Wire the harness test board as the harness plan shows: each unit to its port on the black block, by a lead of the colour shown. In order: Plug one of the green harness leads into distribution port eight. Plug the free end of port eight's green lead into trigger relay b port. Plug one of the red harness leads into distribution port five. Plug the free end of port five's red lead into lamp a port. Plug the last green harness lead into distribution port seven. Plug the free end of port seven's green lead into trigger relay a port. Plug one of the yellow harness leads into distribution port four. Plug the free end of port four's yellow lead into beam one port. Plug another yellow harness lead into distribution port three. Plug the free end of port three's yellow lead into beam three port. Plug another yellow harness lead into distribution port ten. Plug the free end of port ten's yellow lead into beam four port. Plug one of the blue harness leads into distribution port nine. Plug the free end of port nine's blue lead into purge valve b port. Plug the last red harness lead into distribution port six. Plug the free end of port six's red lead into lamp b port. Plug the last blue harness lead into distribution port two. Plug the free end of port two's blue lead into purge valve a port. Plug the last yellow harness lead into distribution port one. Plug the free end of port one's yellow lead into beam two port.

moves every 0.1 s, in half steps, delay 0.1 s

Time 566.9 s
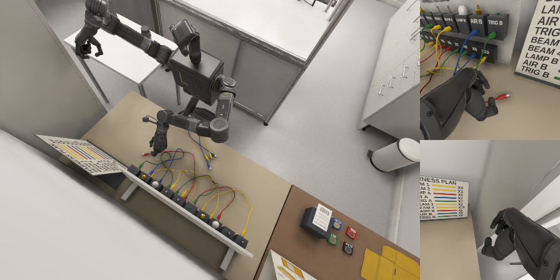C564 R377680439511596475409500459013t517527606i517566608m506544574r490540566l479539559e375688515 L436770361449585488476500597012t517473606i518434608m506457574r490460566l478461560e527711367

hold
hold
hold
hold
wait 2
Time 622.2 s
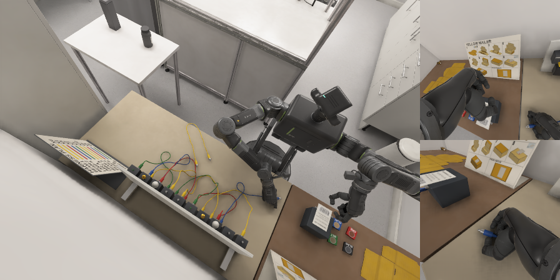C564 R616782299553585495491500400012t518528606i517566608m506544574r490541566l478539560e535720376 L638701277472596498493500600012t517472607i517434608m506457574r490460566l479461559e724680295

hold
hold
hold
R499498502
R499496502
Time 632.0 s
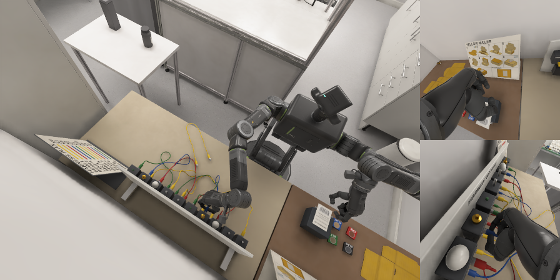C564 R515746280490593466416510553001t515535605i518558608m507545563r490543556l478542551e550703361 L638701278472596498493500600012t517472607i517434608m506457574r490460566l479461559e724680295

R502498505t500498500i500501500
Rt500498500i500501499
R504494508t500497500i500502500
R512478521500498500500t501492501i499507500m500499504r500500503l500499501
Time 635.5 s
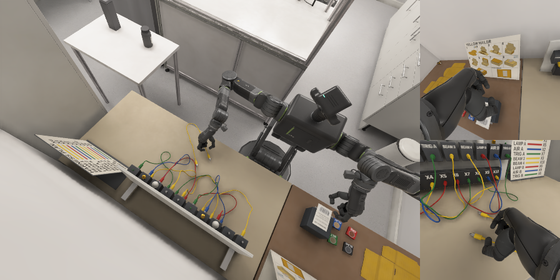C564 R517771366518585450406500467012t517528606i517566608m507544574r490540566l479539560e550741475 L638701278473596498493500600012t517472607i517434608m506457574r490460566l479461559e724680295

hold
R508510488
R512524477
R515538467
R514540467
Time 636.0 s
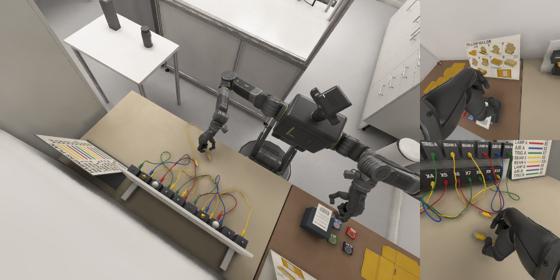C564 R518774363518585450406500467012t517528606i517566608m507544574r490540566l479539560e547739473 L638701278473596498493500600012t517472607i517434608m506457574r490460566l479461559e724680295

R511538474
R508532484e482476485
R504518493
hold
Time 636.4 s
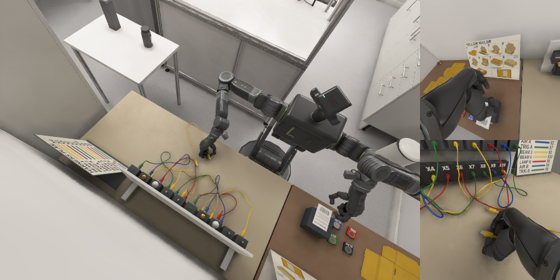C564 R520782358518585450406500467012t517528606i517566608m507544574r490540566l479539560e543735469 L638701278473596498493500600012t517472607i517434608m506457574r490460566l479461559e724680295

hold
hold
hold
hold
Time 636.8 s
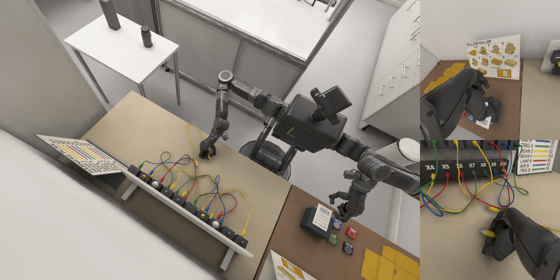C564 R520782358518585450406500467012t517528606i517566608m507544574r490540566l479539560e543735469 L638701278473596498493500600012t517472607i517434608m506457574r490460566l479461559e724680295

R503496499
Ri500499500
hold
hold
hold
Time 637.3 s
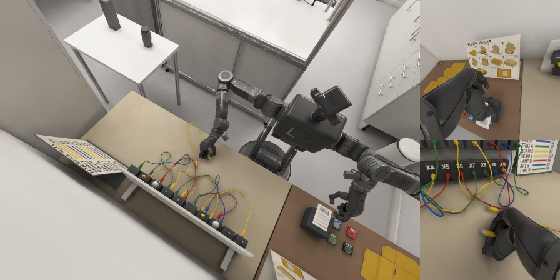C564 R520782358518585450406500467012t517528606i517566608m507544574r490540566l479539560e543735469 L638701278473596498493500600012t517472607i517434608m506457574r490460566l479461559e724680295

hold
R502498501t500503500i500497500
Rt500505500i500495500
hold
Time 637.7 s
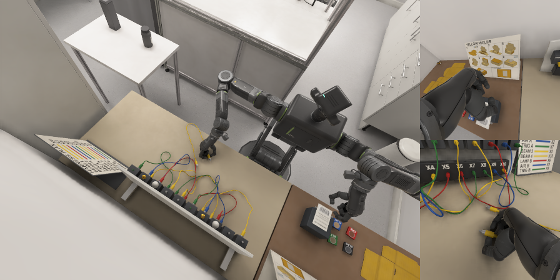C564 R520782358518585450406500467010t517529606i518564608m507544574r490540566l479539560e543735469 L638701278473596498493500600012t517472607i517434608m506457574r490460566l479461559e724680295

Ri500495500
Rt500502500i500495500
Ri500495500
Rt501501499i501496498
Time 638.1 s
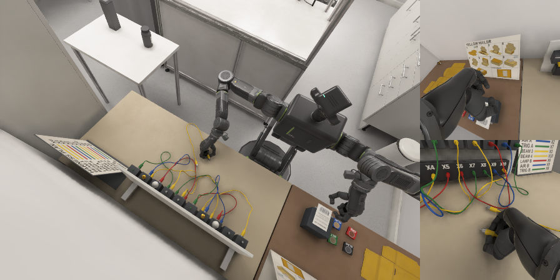C564 R520782358518585450406500467003t517533607i518559608m507544574r490540566l479539560e543735469 L638701278473596498493500600012t517472607i517434608m506457574r490460566l479461559e724680295

Rt501509495i502490494m500500498r500501498l500501498
Rt502517490i503484489m500500497r500500497l501500497
Rt502520489i504482488m500500497r500500497l501500497
R502496501m500500497r500500497l501500497
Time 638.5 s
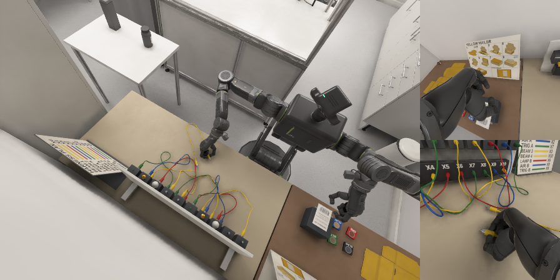C564 R520782358518585450406500467001t518534606i519557607m507544572r490540564l479539558e543735469 L638701278473596498493500600012t517472607i517434608m506457574r490460566l479461559e724680295

R502490501m500500497r500500497
R502482501m500500497r500500497l500500498
R502472501m500500497r500500497l500500498
R500466500
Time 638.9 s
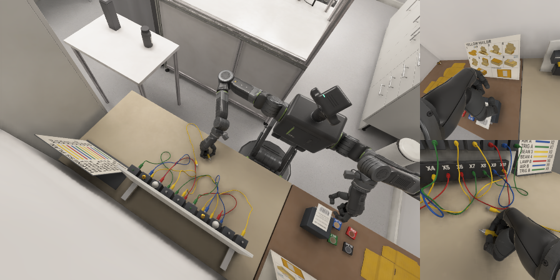C564 R520780358518585450406500467001t517534606i518557608m507544568r490540560l479539555e544735470 L638701278473596498493500600012t517472607i517434608m506457574r490460566l479461559e724680295

R502464501m500500497r500501497l500501498
R503468499
R503476499m500500497l500501498
R501486498
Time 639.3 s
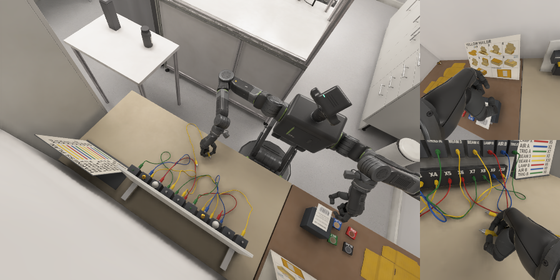C564 R520774358518585450406500467001t517534606i518557608m507544565r491541557l479540552e544734470 L638701278473596498493500600012t517472607i517434608m506457574r490460566l479461559e724680295

Rm500501498r499501499l500501499
hold
R502498501
Rr500502499
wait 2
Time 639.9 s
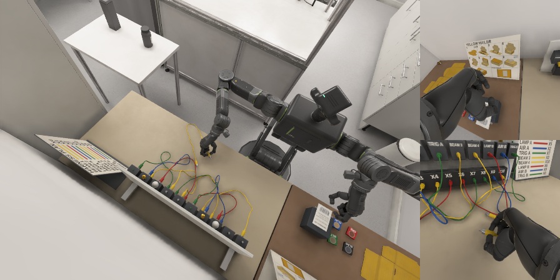C564 R520773358518585450406500467001t517534606i518557608m507545562r490543556l478541551e544734470 L638701278473596498493500600012t517472607i517434608m506457574r490460566l479461559e724680295

R499470497496502499500
R493438496492502497500
R488404492488502498500e497504497
R484388490486502497500e492504491
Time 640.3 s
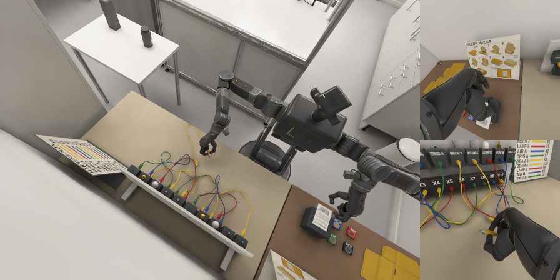C564 R519764358518582446405500468001t517534606i518557608m507545562r490543556l478541551e543734470 L638701278473596498493500600012t517472607i517434608m506457574r490460566l479461559e724680295

R485376488484502497500e486498485
R483372488483502494500e482488479
R484374490483502494500e480482478
R482372490483502494500e477478473
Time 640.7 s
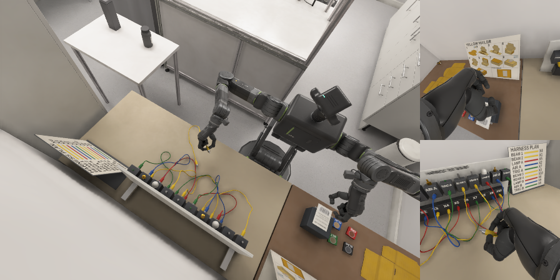C564 R515740355520575437405500469001t517534606i518557608m507545562r490543556l478541551e540733466 L638701278473596498493500600012t517472607i517434608m506457574r490460566l479461559e724680295

R484374490485502495500
R487372489485502495500
R490374492484502497500
R494372494482504496500
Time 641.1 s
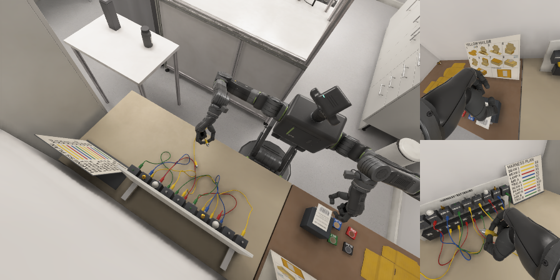C564 R512716353522568430404500471001t517534606i518557608m507545562r490543556l478541551e536727460 L638701278473596498493500600012t517472607i517434608m506457574r490460566l479461559e724680295

R495372496482504496500
R498370499484502497500
R500372500484502497500
R502370501484502497500
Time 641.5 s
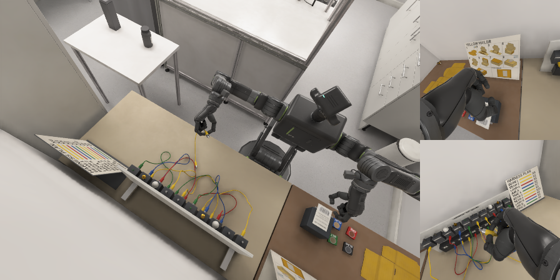C564 R511692353522560423404499472001t517534606i518557608m507545562r490543556l478541551e532719453 L638701278473596498493500600012t517472607i517434608m506457574r490460566l479461559e724680295

R504372501484504497500
R504374501484502497500
R504380501484502497500e496444463
R502390501486502497500e501442466
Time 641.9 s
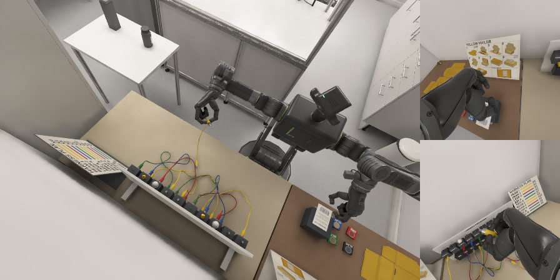C564 R511669352523551417404500474001t517534606i518557608m507545562r490543556l478541551e531709445 L638701278473596498493500600012t517472607i517434608m506457574r490460566l479461559e724680295

R504394501486504497500e503446467
R504400501489504496500e502450458
R504406501489502496500
R502408501488502498500
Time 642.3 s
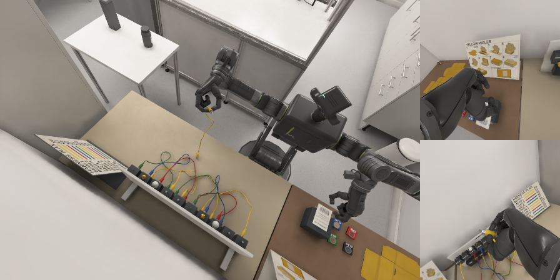C564 R511650353522544413403500475001t517534606i518557608m507545562r490543556l478541551e531698438 L638701278473596498493500600012t517472607i517434608m506457574r490460566l479461559e724680295

R502412501488502498500
R504422501490502499500
R504450501
R504476501
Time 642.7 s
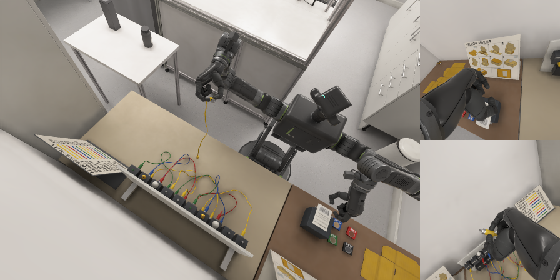C564 R511635352522538410403500476001t517534606i518557608m507545562r490543556l478541551e533690432 L638701277473596498493500600012t517472607i517434608m506457574r490460566l479461559e724680295

hold
hold
hold
hold
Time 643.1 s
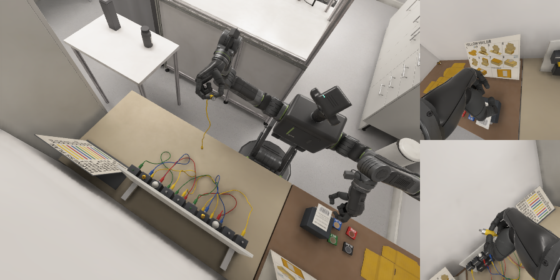C564 R511635352522538410403500476001t517534606i518557608m507545562r490543556l478541551e533690432 L638701277473596498493500600012t517472607i517434608m506457574r490460566l479461559e724680295

hold
R506496502
hold
hold
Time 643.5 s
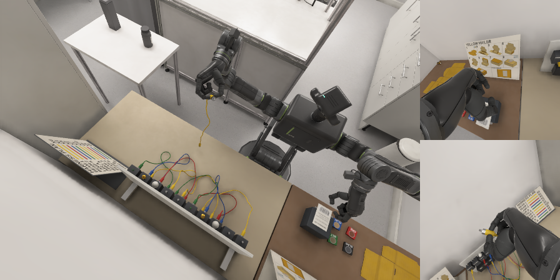C564 R511635353522538410403500476001t517534606i518557608m507545562r490543556l478541551e533690432 L638701277473596498493500600012t517472607i517434608m506457574r490460566l479461559e724680295

hold
hold
hold
hold
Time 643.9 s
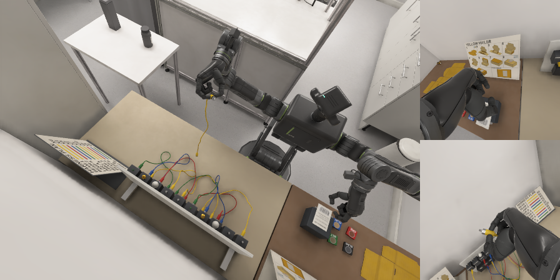C564 R511635353522538410403500476001t517534606i518557608m507545562r490543556l478541551e533690432 L638701277473596498493500600012t517472607i517434608m506457574r490460566l479461559e724680295

hold
hold
hold
hold
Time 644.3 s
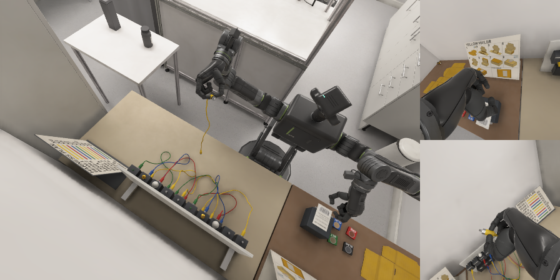C564 R511635353522538410403500476001t517534606i518557608m507545562r490543556l478541551e533690432 L638701277473596498493500600012t517472607i517434608m506457574r490460566l479461559e724680295

hold
hold
hold
hold
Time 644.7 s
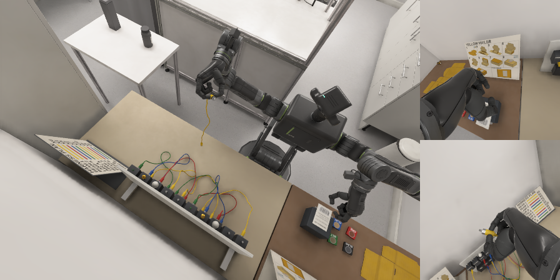C564 R511635353522538410403500476001t517534606i518557608m507545562r490543556l478541551e533690432 L638701277473596498493500600012t517472607i517434608m506457574r490460566l479461559e724680295

hold
hold
hold
hold
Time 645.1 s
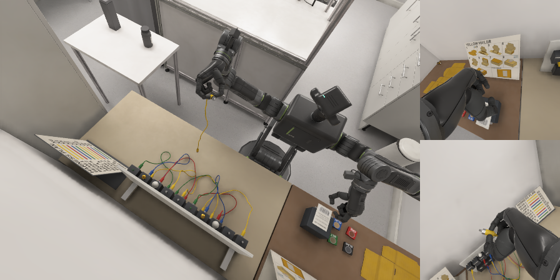C564 R511635353522538410403500476001t517534606i518557608m507545562r490543556l478541551e533690432 L638701277473596498493500600012t517472607i517434608m506457574r490460566l479461559e724680295

hold
hold
hold
hold
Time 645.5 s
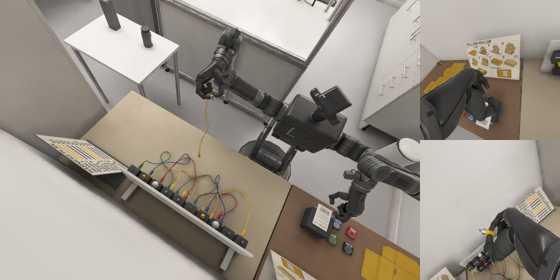C564 R511635353522538410403500476001t517534606i518557608m507545562r490543556l478541551e533690432 L638701277473596498493500600012t517472607i517434608m506457574r490460566l479461559e724680295

hold
hold
hold
hold
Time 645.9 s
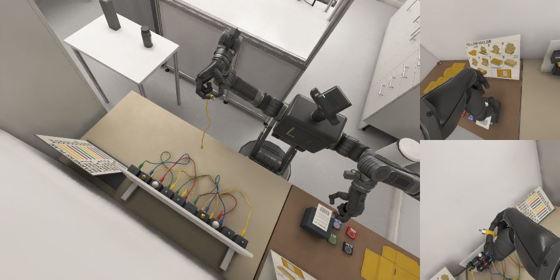C564 R511635353522538410403500476001t517534606i518557608m507545562r490543556l478541551e533690432 L638701277473596498493500600012t517472607i517434608m506457574r490460566l479461559e724680295

hold
hold
hold
hold
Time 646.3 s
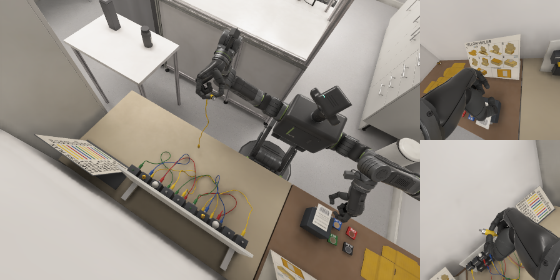C564 R511635353522538410403500476001t517534606i518557608m507545562r490543556l478541551e533690432 L638701277473596498493500600012t517472607i517434608m506457574r490460566l479461559e724680295

hold
hold
hold
hold
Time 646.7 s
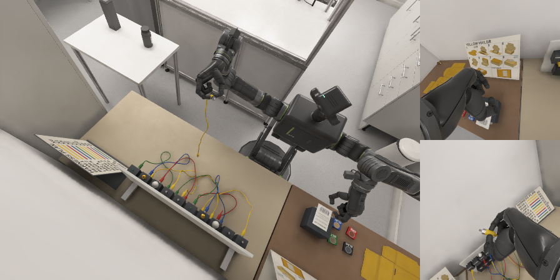C564 R511635353522538410403500476001t517534606i518557608m507545562r490543556l478541551e533690432 L638701277473596498493500600012t517472607i517434608m506457574r490460566l479461559e724680295

hold
hold
hold
hold
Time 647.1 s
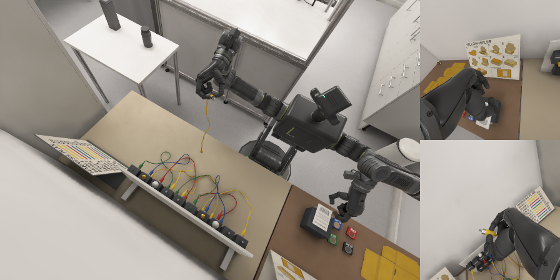C564 R511635353522538410403500476001t517534606i518557608m507545562r490543556l478541551e533690432 L638701277473596498493500600012t517472607i517434608m506457574r490460566l479461559e724680295

hold
hold
hold
hold
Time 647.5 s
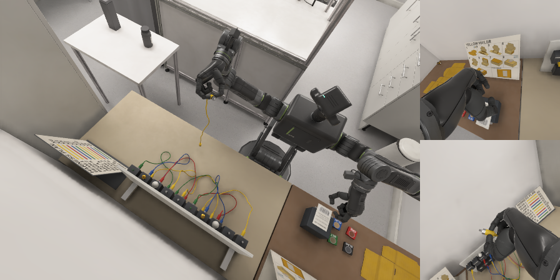C564 R511635353522538410403500476001t517534606i518557608m507545562r490543556l478541551e533690432 L638701277473596498493500600012t517472607i517434608m506457574r490460566l479461559e724680295

hold
hold
hold
hold
